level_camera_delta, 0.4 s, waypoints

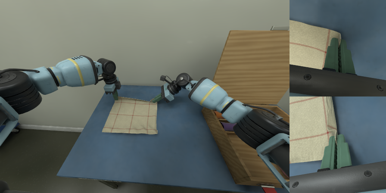R 61 422 433, -70 71 5, 7 0 100, 2. L -180 416 452, 5 100 -1, 8 1 100, 2. Base. Head 5 42. Camera 449, 0 67 74, 100 0 0

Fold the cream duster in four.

R502496502500500500498 L499495501500500500498 B500500500 E500500
